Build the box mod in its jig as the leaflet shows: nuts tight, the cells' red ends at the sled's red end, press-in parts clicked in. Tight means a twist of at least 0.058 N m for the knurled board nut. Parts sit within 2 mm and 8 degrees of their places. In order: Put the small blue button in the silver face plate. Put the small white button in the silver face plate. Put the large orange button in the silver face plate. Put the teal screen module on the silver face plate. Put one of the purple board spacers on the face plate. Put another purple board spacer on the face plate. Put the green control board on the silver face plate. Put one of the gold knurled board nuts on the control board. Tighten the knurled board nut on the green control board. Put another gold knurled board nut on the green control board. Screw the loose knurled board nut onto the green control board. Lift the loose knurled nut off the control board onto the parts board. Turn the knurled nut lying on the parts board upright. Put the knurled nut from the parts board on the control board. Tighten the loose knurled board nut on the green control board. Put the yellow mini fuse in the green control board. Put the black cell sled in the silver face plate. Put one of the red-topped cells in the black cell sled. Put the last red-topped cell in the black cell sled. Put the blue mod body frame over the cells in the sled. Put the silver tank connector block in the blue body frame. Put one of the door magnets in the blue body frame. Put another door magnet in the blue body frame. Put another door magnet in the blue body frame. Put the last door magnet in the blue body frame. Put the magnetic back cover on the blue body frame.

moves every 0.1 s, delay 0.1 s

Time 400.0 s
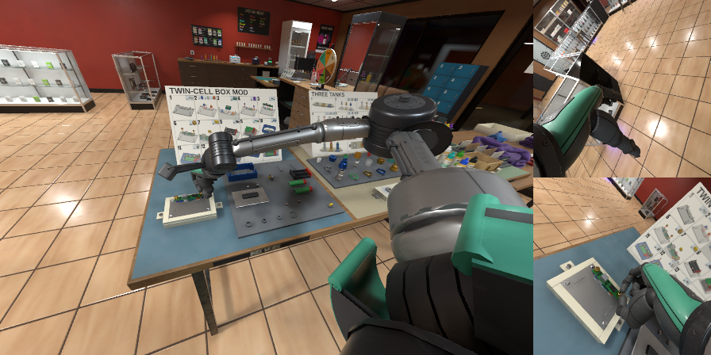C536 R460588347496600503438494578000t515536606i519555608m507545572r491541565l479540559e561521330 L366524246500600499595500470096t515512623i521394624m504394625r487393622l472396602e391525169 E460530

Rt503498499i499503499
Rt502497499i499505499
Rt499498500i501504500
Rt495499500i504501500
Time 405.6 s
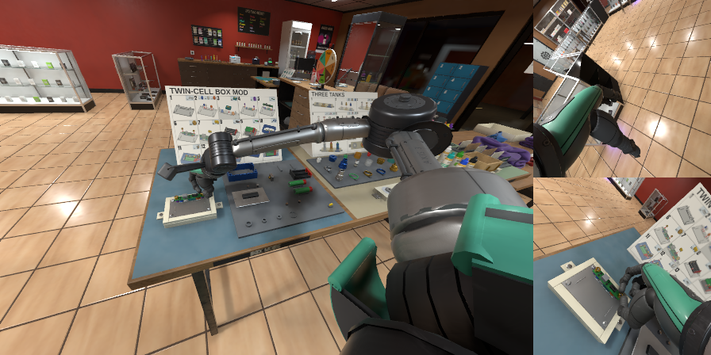C536 R460588347495600504438494578000t513537606i522555608m507545572r491541565l479540559e561521330 L366524246500600499595500470096t515512623i521394624m504394625r487393622l472396602e391525169 E460530

Rt505505497
Rt502500499i499500499
Rt502499500i500503500
Rt501498500i499505500
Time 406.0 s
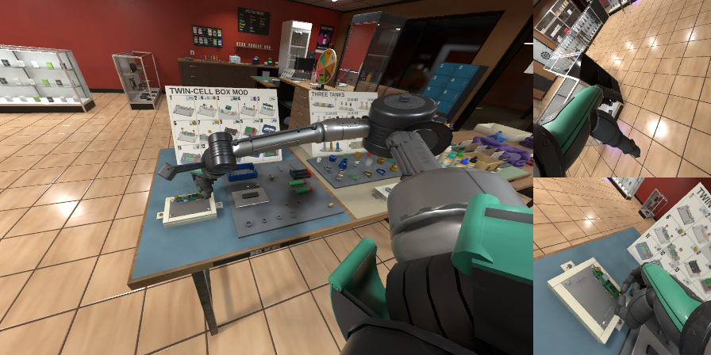C536 R460588347496600503438494578000t518536605i519556608m507545572r491541565l479540559e561521330 L366524246500600499595500470096t515512623i521394624m504394625r487393622l472396602e391525169 E460530

Rt500498500i501504500
Rt496499500i504502500
Rt492500500i507499500
Rt491501500i508497500
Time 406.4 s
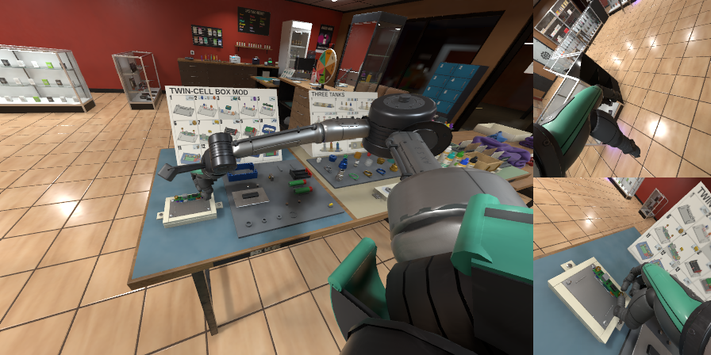C536 R460589347496600503438495578003t518534605i520560608m507545572r491541565l479540559e561521330 L366524246500600499595500470096t515512623i521394624m504394625r487393622l472396602e391525169 E460530

Rt494502500i505496500
Rt498504500i500495499
Rt503506499i497493498
Rt504506499i495492498
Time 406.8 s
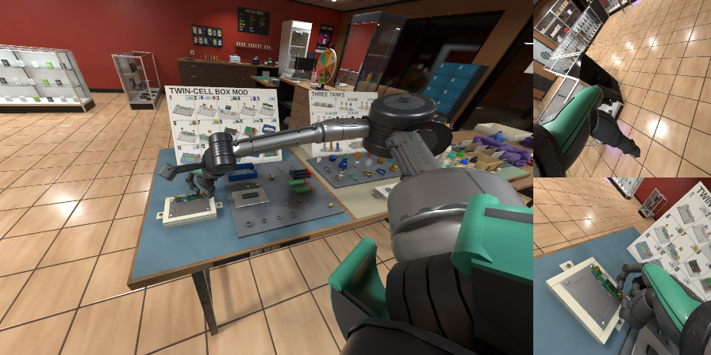C536 R460589347496600503438495578000t509536605i527557608m507545572r491541565l479540559e561521330 L366524246500600499595500470096t515512623i521394624m504394625r487393622l472396602e391525169 E460530

Rt505504499i497495498
Ri497496498
Rt505502498
Rt505502498i497497498
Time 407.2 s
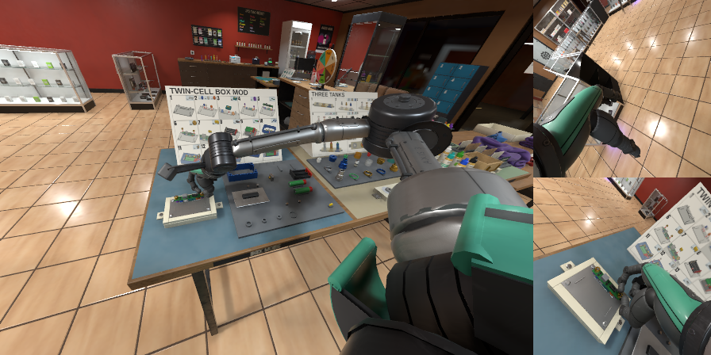C536 R460588347496600504438494578000t511539606i524554608m507545572r491541565l479540559e561521330 L366524246500600499595500470096t515512623i521394624m504394625r487393622l472396602e391525169 E460530

Rt506502498i497497498
Ri497497498
Rt506504498i497496498
Rt505504498
